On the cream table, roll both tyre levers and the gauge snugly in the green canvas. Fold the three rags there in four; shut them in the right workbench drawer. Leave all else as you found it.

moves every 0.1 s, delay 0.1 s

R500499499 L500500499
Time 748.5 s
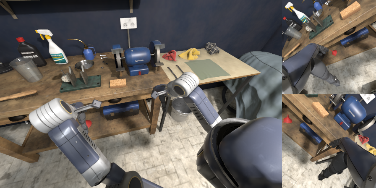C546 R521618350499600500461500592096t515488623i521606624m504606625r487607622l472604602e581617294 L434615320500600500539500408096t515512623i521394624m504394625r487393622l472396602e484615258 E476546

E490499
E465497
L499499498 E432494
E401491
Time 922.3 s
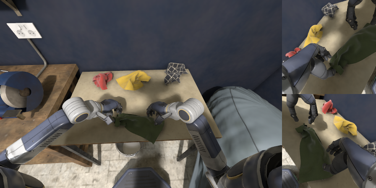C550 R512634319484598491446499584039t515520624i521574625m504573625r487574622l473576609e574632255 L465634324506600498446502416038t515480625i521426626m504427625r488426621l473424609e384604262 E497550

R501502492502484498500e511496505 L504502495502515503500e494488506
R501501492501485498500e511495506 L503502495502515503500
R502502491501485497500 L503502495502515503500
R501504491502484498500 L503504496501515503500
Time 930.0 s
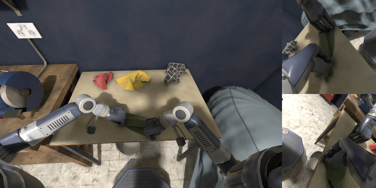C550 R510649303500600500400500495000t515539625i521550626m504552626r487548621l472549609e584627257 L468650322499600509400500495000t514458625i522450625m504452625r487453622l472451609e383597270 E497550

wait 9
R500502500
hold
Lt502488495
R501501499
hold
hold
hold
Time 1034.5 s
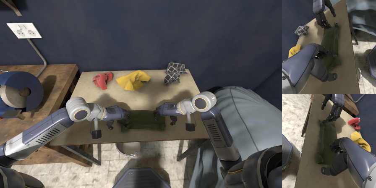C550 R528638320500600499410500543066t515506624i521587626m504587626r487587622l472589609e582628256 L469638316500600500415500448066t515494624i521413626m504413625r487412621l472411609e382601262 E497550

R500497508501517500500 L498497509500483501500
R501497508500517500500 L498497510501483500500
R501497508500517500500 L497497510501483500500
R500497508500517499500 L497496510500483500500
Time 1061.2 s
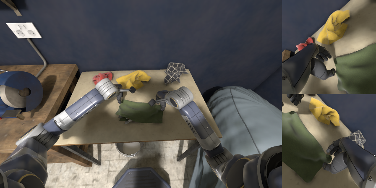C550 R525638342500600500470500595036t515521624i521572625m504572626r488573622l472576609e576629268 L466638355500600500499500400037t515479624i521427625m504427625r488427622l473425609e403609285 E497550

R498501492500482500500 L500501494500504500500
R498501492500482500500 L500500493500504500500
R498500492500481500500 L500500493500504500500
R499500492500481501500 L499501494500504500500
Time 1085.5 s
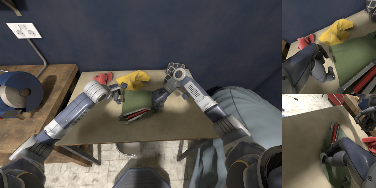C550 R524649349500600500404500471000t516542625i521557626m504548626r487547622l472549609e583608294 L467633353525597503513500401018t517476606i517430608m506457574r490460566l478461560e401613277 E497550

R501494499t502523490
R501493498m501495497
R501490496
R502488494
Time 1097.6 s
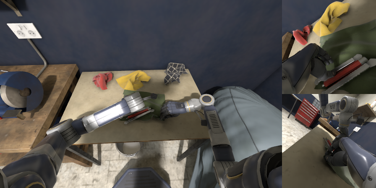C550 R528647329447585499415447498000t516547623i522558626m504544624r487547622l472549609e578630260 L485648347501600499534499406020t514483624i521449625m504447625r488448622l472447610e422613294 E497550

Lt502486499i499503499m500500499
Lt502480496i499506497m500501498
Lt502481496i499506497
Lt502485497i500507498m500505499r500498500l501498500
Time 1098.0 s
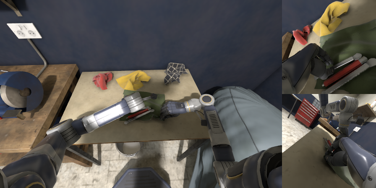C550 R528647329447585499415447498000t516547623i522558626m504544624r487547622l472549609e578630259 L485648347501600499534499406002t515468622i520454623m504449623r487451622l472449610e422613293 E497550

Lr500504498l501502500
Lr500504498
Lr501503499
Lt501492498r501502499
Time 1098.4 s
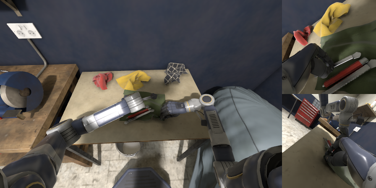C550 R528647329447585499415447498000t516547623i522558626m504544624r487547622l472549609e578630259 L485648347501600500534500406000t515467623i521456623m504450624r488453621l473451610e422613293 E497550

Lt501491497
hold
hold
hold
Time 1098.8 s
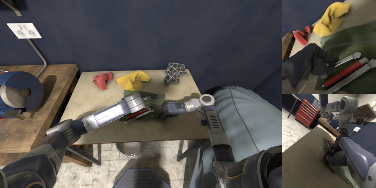C550 R528647329447585499415447498000t516547623i522558626m504544624r487547622l472549609e578630259 L485648347501600500534500406000t515467622i521456623m504450624r488454620l473451610e422613293 E497550

hold
hold
hold
hold
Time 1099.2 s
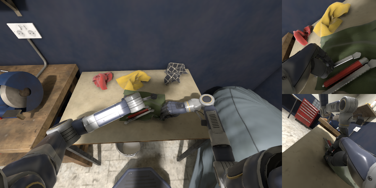C550 R528647329447585499415447498000t516547623i522558626m504544624r487547622l472549609e578630259 L485648347501600500534500406000t515467622i521456623m504450624r488454620l473451610e422613293 E497550

hold
hold
hold
hold
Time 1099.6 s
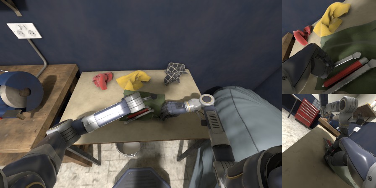C550 R528647329447585499415447498000t516547623i522558626m504544624r487547622l472549609e578630259 L485648347501600500534500406000t515467622i521456623m504450624r488454620l473451610e422613293 E497550

L500503497499502501500
L500501496499503501500
L500499496500504500500
L501497496500504500500
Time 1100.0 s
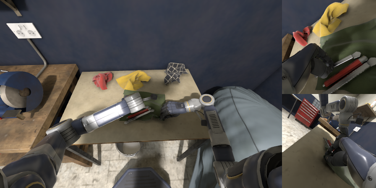C550 R528647329447585499415447498000t516547623i522558626m504544624r487547622l472549609e578630259 L485647346500600500530500405000t515466622i521455623m504450624r488454620l473451610e421613293 E497550

L501495496500504500500
L501495497500503500500
L500497498t502491498m500502499r500497500l500496500
L500498499t500505503i500495502m500497502r499495501
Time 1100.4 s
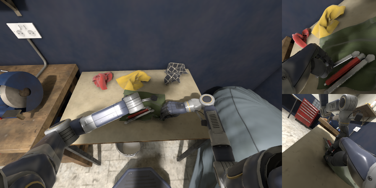C550 R528647329447585499415447498000t516547623i522558626m504544624r487547622l472549609e578630259 L485646345500600499527500404000t515464622i521455624m504453623r488454620l473450609e420612293 E497550

Lt500500503m500497502
Lt500498502
Lt500497501i500496501m500494501r500495501l500497500
Lt500507500i500485500m500485500r501489500l499488500
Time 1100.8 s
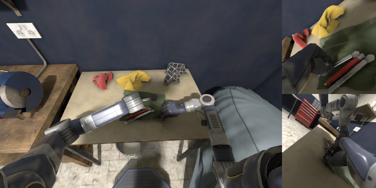C550 R528647329447585499415447498000t516547623i522558626m504544624r487547622l472549609e578630259 L486646345500600499527500404000t515463625i521449626m504447625r487447622l473446609e420612293 E497550

Lt500510500i500484500m500485500r500484501l499485500
L500501499r500488500l500489500
Ll501494500
hold
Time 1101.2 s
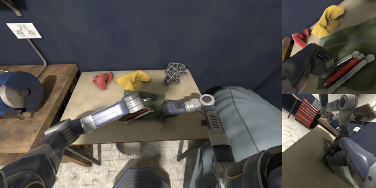C550 R528647329447585499415447498000t516547623i522558626m504544624r487547622l472549609e578630259 L486646345500600499527500404024t515473624i521434626m504434625r487433622l472433610e420612293 E497550

L499500499
L499501498501500500500
L500501498
hold
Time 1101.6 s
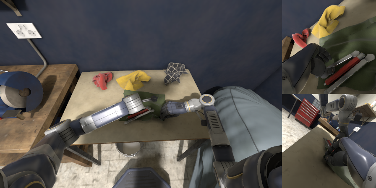C550 R528647329447585499415447498000t516547623i522558626m504544624r487547622l472549609e578630259 L486647345500600500527500404025t515473625i521434626m504434625r487433622l473432610e420613292 E497550

hold
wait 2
L499501500
L499503500
L500504499
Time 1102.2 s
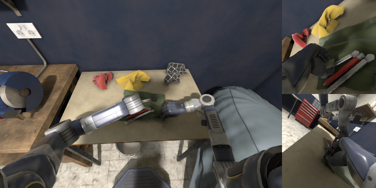C550 R528647329447585499415447498000t516547623i522558626m504544624r487547622l472549609e578630259 L486647345500600500527500404025t515473625i521434626m504434625r487433622l473432610e420613292 E497550

L500503499
L500503499500500499500
L499503499
L499502499
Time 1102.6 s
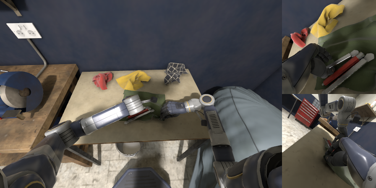C550 R528647329447585499415447498000t516547623i522558626m504544624r487547622l472549609e578630259 L486649345500600500527500404025t515473625i521434626m504434625r487433622l473432610e420614291 E497550

hold
hold
Lt500495500i500505500m500504500r500504500l500504500
Lt500494500i500506500m500505500r500505500l500505500
Lt500499500i500506500m500505500r500505500l500505500
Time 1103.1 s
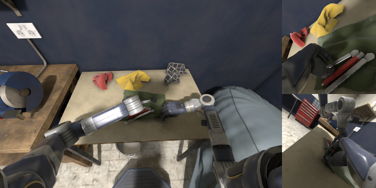C550 R528647329447585499415447498000t516547623i522558626m504544624r487547622l472549609e578630259 L486649345501600500527500404019t515471625i521437626m504437625r487436622l473435610e420614291 E497550

Li500506500m500505500r500505500l500506500
Li500506500m500505500r500505500l500506500
Li500506500m500505500r500505500l500506500
Li500507500m500505500r500506500l500506500
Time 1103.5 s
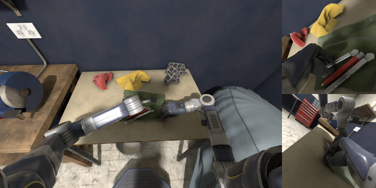C550 R528647329447585499415447498000t516547623i522558626m504544624r487547622l472549609e578630259 L486649345501600500527500404014t515472625i521444626m504443625r487442622l473442610e420614291 E497550

Li500502499m500505500r500506500l500505500
Lm500506500r500506500
Lt501490498i500505498m500500499r500507500l500505499
Lt502483496i499509498m500500499r500502499
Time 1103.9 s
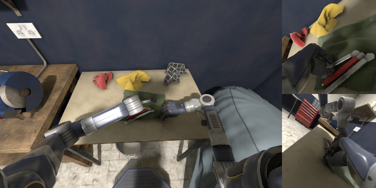C550 R528647329447585499415447498000t516547623i522558626m504544624r487547622l472549609e578630259 L486649345501600500526500404012t515474625i521447625m504447626r487448623l472447610e420614291 E497550

Lt502477493i499511497m500501498r501504498
Li499511496m500503498r501504498
Li499513495m500505498r501503499l500501500
Lt501480494
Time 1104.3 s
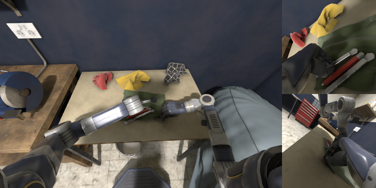C550 R528647329447585499415447498000t516547623i522558626m504544624r487547622l472549609e578630259 L486649345501600500526500404009t515471625i521447626m504447625r487448622l472450609e420614291 E497550

Lr501504498
hold
hold
Lr500502499
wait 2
L499499500
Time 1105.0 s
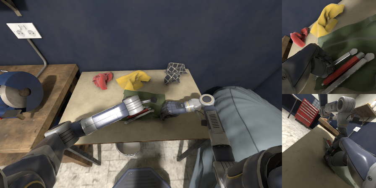C550 R528647329447585499415447498000t516547623i522558626m504544624r487547622l472549609e578630259 L486649345501600500527500404009t515471625i521447626m504447625r487448622l472451609e420614291 E497550

L499497500
L500496500
L500495499
L500495499
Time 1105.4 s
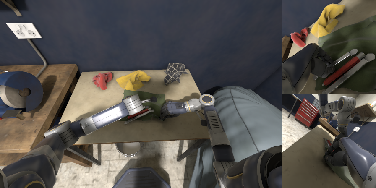C550 R528647329447585499415447498000t516547623i522558626m504544624r487547622l472549609e578630259 L486648345501600500527500404009t515471625i521447626m504447625r487448622l472451609e420613292 E497550

L499495499t500480494i499514494m501503498
hold
hold
hold
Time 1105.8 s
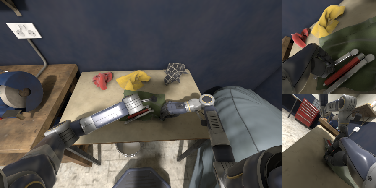C550 R528647329447585499415447498000t516547623i522558626m504544624r487547622l472549609e578630259 L486647345501600500527500404009t515471625i523448626m504446625r487449622l472451609e420613292 E497550

L500498499
L502496501500501500500
L503493503500502500500
L504492504500503501500
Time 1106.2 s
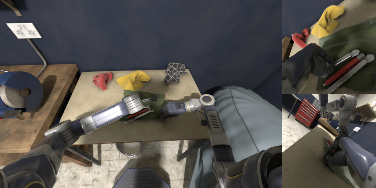C550 R528647329447585499415447498000t516547623i522558626m504544624r487547622l472549609e578630259 L486646346500600500525500403009t514471625i523448626m504446625r487449622l472451609e421612293 E497550

L504493504500503501500
L507496506500505500500
L511498508500508499500
L512499509500508499500
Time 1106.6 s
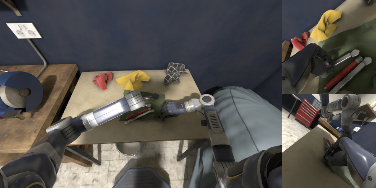C550 R528647329447585499415447498000t516547623i522558626m504544624r487547622l472549609e578630259 L489644348500600500519500402009t514471625i523448626m504446625r487449622l472451609e422610295 E497550

L512499509500508500500t502480494i497514494e504492508
L513499510501508500500e504491509
L513499509501508500500
L512499509500508500500
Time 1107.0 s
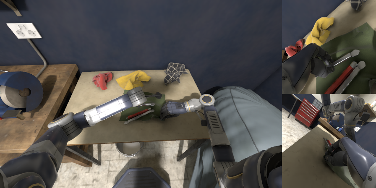C550 R528647329447585499415447498000t516547623i522558626m504544624r487547622l472549609e578630259 L495645353499600500507500400009t515471625i523448626m504446625r487449622l472451609e424607299 E497550

L512499509500509499500
L512499510500509499500
L512499509500507500500
L507499505501504500500
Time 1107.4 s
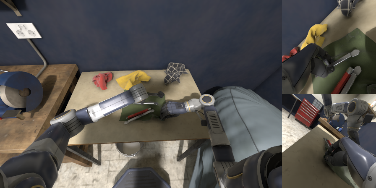C550 R528647329447585499415447498000t516547623i522558626m504544624r487547622l472549609e578630259 L501645358499600499493499400009t515471625i523448626m504446625r487449622l472451609e427605301 E497550

hold
hold
hold
Lt503480494i496515494m500504499
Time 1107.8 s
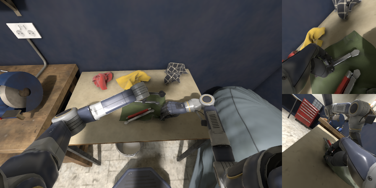C550 R528647329447585499415447498000t516547623i522558626m504544624r487547622l472549609e578630259 L502645358500600500491500400009t515471625i523448626m504446625r487449622l472451609e427605301 E497550

hold
L499499498
Li502514494r500502499
hold
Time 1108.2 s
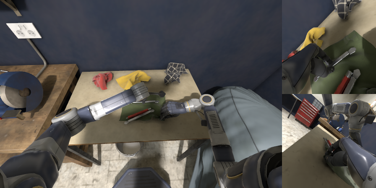C550 R528647329447585499415447498000t516547623i522558626m504544624r487547622l472549609e578630259 L502645358500600500491500400009t515471625i517447626m504447625r487450621l472451609e427605301 E497550

hold
L499501499500504500500
L500504499500507500500t502480494i499516494m500502499
L500506499500508500500
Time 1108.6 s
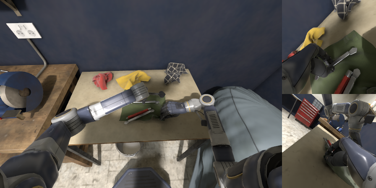C550 R528647329447585499415447498000t516547623i522558626m504544624r487547622l472549609e578630259 L502645358500600500487500401009t515471625i521447626m504447626r487451621l472451609e426605301 E497550

L500505499500508500500
L500503499t502478494i498513495m500506497
L499503499
L499504499
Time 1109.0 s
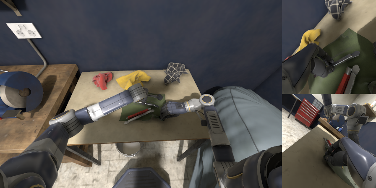C550 R528647329447585499415447498000t516547623i522558626m504544624r487547622l472549609e578630259 L502647358500600500479500402003t515467624i522452625m504446626r487452620l472451609e425606300 E497550

L499505499
L499505499499500500500
Lt502486496i498507497m500505498r500499501
hold
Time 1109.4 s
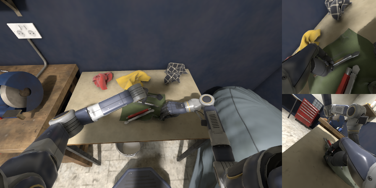C550 R528647329447585499415447498000t516547623i522558626m504544624r487547622l472549609e578630259 L502647359500600500479500402003t515467624i522452625m504446625r487452621l472451609e425606300 E497550

Lt502484495i498508497m500506498
Lt502482495i499508497m501506498r500501500
Lt502481494i500509497r501502499
L499499500500500500500
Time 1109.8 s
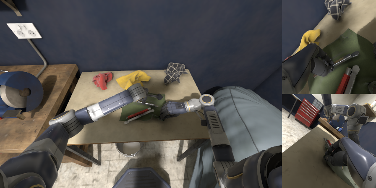C550 R528647329447585499415447498000t516547623i522558626m504544624r487547622l472549609e578630259 L502647359500600500479500402003t514467625i520452625m504447626r487451621l472451609e424606300 E497550

hold
Lt501485495i498507497m500508496r500499500
Lt501492497i498503498m500507496
L500499499t501494498i499502499r499498501
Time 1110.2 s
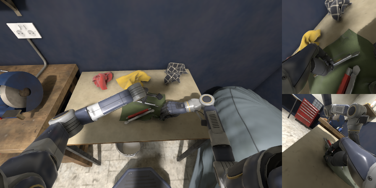C550 R528647329447585499415447498000t516547623i522558626m504544624r487547622l472549609e578630259 L502647358500600500478500402000t514465624i521453624m504446627r488452620l472451609e425606300 E497550

hold
Lm501506497
L499499499t501491498
Lt501490497r500501500
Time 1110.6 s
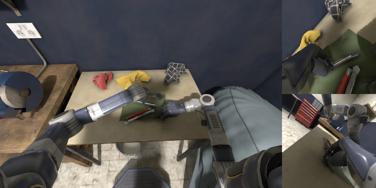C550 R528647329447585499415447498000t516547623i522558626m504544624r487547622l472549609e578630259 L502647358500600500478500402001t515466624i521453624m504446627r487451621l472451609e425606300 E497550

L500499499t501489497i500503499m500507496
Lt501488497i499504499m500508496
Lt501487496i499505498m500509495r500501500
hold
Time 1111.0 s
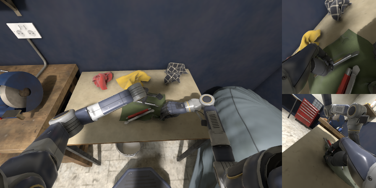C550 R528647329447585499415447498000t516547623i522558626m504544624r487547622l472549609e578630259 L502647358500600500478500402000t515465624i521454624m504446627r487452621l472451609e425606300 E497550

Lt501487496i500505498m501509496
Lt501495499i500501500m501504499
Lt501504501i500494502m500490503r500492500l500494500
Lt501513501i500482502m500486502r500485500l500486500
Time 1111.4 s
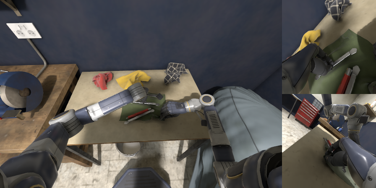C550 R528647329447585499415447498000t516547623i522558626m504544624r487547622l472549609e578630259 L502647358500600500479500402000t514463624i521454624m504452625r487452621l472451609e425606300 E497550

Lt501513500i500481501m500484500r500482500l499484501
L499500499t501508500i500484500m500488500l500489500
Lt500501500m500493500r500493500l500491500
Lt500499500l501495500
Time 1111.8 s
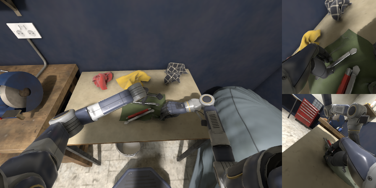C550 R528647329447585499415447498000t516547623i522558626m504544624r487547622l472549609e578630259 L502647358500600500479500402027t515475624i521434626m504433626r487433621l472434609e425606300 E497550

hold
hold
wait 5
L499498498
L497497497
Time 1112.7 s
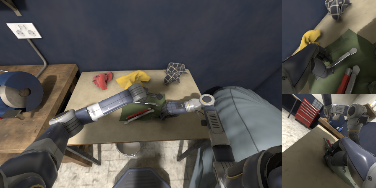C550 R528647329447585499415447498000t516547623i522558626m504544624r487547622l472549609e578630259 L502647358500600500478500402026t515474624i521433626m504432626r487432621l472430609e425606300 E497550

L497494497
L497491497
L499492498
hold
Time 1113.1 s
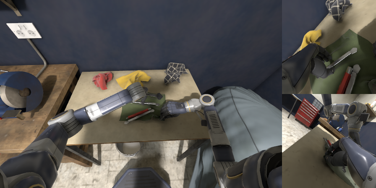C550 R528647329447585499415447498000t516547623i522558626m504544624r487547622l472549609e578630259 L501644357500600500479500402026t515474624i521433626m504432626r487432621l472430609e424606300 E497550

hold
L499500499
L499500499500499500500t500502500i500498500m500498500r500498500l500498500
L497499495500495500500t500505500i500495500m500495500r500495500l500495500
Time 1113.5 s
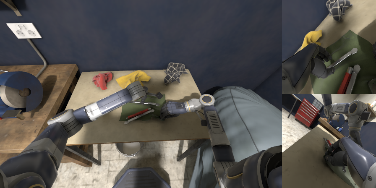C550 R528647329447585499415447498000t516547623i522558626m504544624r487547622l472549609e578630259 L501644357500600500479500402027t515474624i521432626m504432626r487432621l472430609e424606300 E497550

L494498489500490500500
L493498486500488500500
L492498486500487500500
L492499486500487500500
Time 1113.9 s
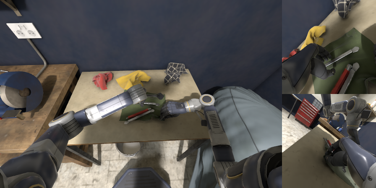C550 R528647329447585499415447498000t516547623i522558626m504544624r487547622l472549609e578630259 L499643352500600500496500400036t515478624i521428626m504428626r487427621l472426609e425608298 E497550

L492498487500487500500e503502499
L492498487499487501500
L492498486499487501500
L493499486500487500500
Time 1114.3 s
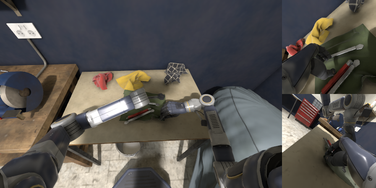C550 R528647329447585499415447498000t516547623i522558626m504544624r487547622l472549609e578630259 L495643347500600500516500401036t515478624i521428626m504427626r487427621l472426609e426610297 E497550

L493499486500487500500
L493498486500487500500
L492499487500488500500
L494499491500492501500
